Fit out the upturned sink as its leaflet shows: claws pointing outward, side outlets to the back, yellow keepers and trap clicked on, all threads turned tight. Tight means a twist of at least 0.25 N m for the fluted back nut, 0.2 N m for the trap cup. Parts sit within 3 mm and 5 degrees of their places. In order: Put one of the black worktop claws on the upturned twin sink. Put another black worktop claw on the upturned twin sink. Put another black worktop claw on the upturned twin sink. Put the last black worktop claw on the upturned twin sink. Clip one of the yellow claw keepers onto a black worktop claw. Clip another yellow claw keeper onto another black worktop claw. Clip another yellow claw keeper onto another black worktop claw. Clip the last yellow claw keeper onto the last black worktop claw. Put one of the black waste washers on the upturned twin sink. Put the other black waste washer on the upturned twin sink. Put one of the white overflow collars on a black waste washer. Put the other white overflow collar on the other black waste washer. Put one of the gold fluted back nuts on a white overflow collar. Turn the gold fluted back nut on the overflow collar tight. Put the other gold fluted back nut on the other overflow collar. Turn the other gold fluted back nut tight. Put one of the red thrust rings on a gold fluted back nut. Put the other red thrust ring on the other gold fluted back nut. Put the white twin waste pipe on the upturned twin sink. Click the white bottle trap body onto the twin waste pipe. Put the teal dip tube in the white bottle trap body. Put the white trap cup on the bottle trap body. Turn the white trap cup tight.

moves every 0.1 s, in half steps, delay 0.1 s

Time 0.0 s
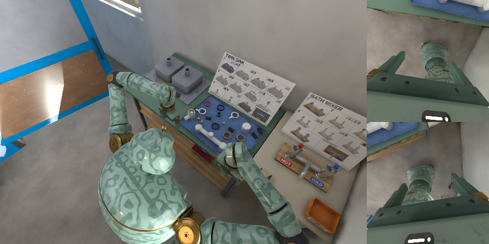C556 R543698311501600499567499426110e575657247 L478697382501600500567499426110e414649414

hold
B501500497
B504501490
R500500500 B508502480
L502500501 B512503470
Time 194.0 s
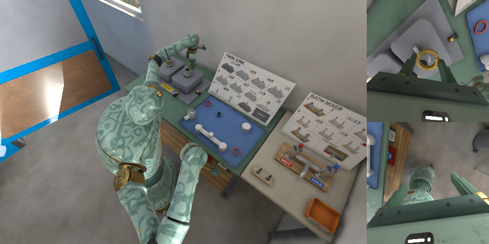C556 R505693307500600499491499400110e479653242 L512719526500600500500500400056e448684499

R500462500e491464505 Le491470500
R498458499e489462504 Le493468501
R498460499e491464505 Le493470501
R500462500e491464505 Le493470501
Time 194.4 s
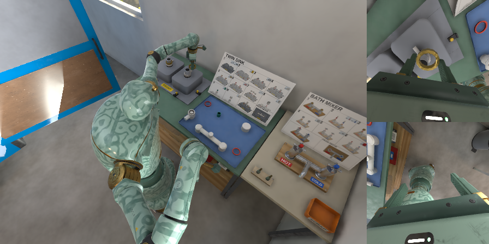C556 R505685307500600499490499400110e478647242 L512719526500600500500500400056e446679499

R500468500e492468503 Le495472502
R500472500e493470501 Le496472500
R501474498e493468501 L498496499e495466502
R501480498e493472501 L498496499e496468500
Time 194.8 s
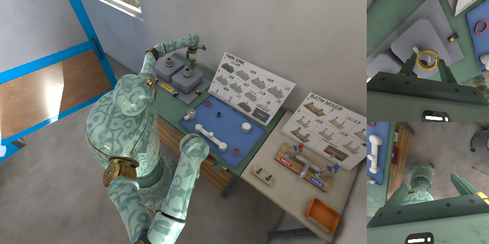C556 R506677307500600499491499400110e476638243 L512719526500600500500500400056e445671500

R500488500e496484500 Le497480501
hold
hold
L498496499
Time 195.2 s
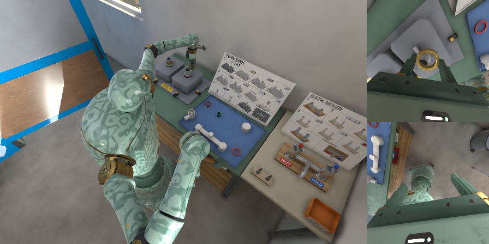C556 R506675307500600499491499400110e475636244 L512719526500600500500500400056e444668500

hold
hold
L485506504
L468516507
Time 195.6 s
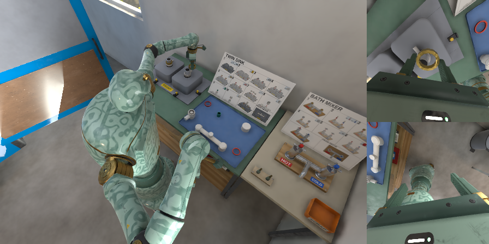C556 R506675307500600499490499400110e475636244 L511719526500600500500500400056e443668500

L461520508
L464518507498498499500
L473512505
L485508504
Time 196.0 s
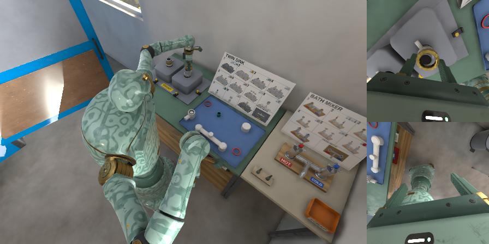C556 R506675307500600499490499400110e475636244 L504723528500600500501500400056e438669500

L492510503
L496512500
L498512499
Re500498500 L500512500e498510499
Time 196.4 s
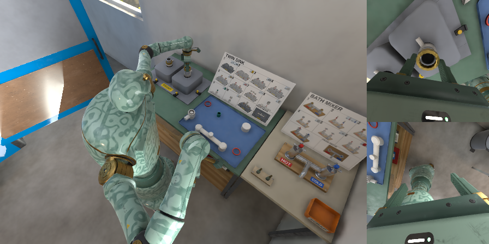C556 R506675307500600499490499400110e475636244 L502726528500600500501500400056e436670499

L500508500501500498500
hold
hold
hold
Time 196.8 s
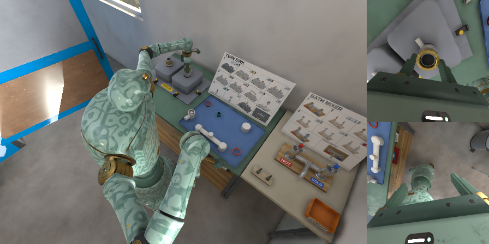C556 R506675307500600499491499400110e475635244 L502728528501600500501500400056e436671499

L500512500
L498526499
L500526500
L500518500
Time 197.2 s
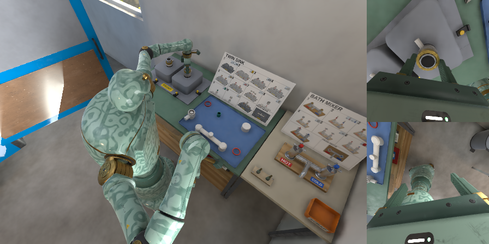C556 R506675307500600499490499400110e475635244 L502731528501600500501500400056e436671499

hold
L500502500
R500500500
hold
L500502500500508500506
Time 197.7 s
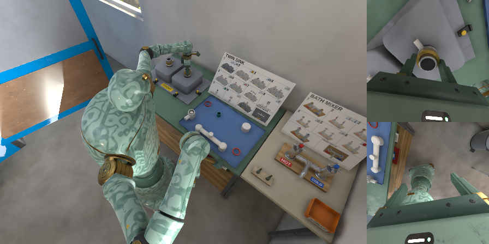C556 R506675307500600499490499400110e475635244 L502733528501600500501500400056e436671499

L500500500500548500500
L500498500500590500500e501508498
L500496500500610500500
L500496500500612500500
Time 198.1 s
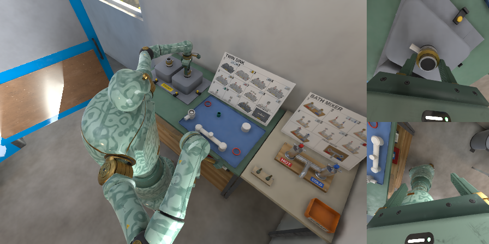C556 R506675307500600499490499400110e475635243 L502733528500600500458500409056e436672499

L502496501500616500500e503514497
L502496501500614500500
L502496501501614498500
L502496501501612498500e502506501
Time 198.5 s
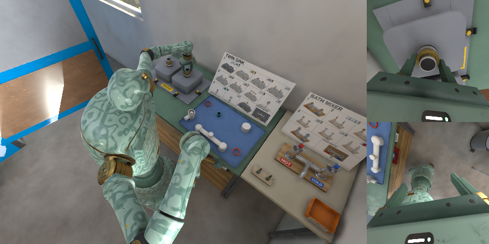C556 R506675307500600499491499400110e475635243 L502733528499600499404499472056e437674499

L502496501500614500500
L503496499500616500500e499512497
L503496499501612498500
L503496499501614498500e501512498
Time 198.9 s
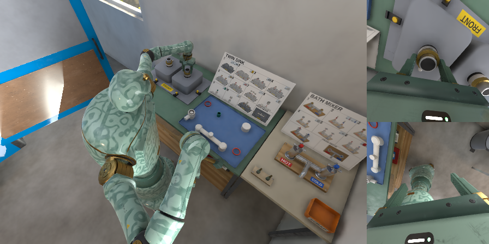C556 R506675307500600499491499400110e475636244 L502733528499600500422499562056e437676499

L503496499501614498500
L503496499500612500500e502518496
L503496499500586500500
L503496499501558498510
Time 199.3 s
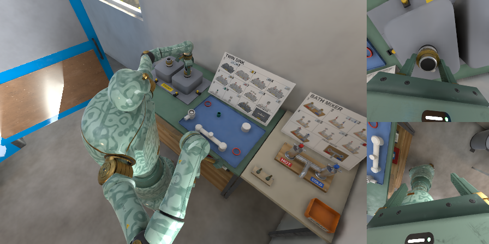C556 R506675307500600499491499400110e475635244 L502733528498600501481499598056e437679498

L503496499501528498500
L500498500500502500500
L498500499498454499500
L498500499498408499500e499492502
